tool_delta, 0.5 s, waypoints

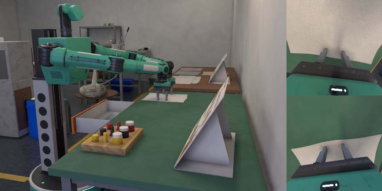R 127 436 1827, 0 100 0, -96 0 28, 48. L 182 436 2022, 0 100 0, -96 0 28, 48. Base. Camera 1250, 0 22 98, 100 2 0

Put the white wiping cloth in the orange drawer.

R500500502500500500488 L500501503499501501489 B500500500
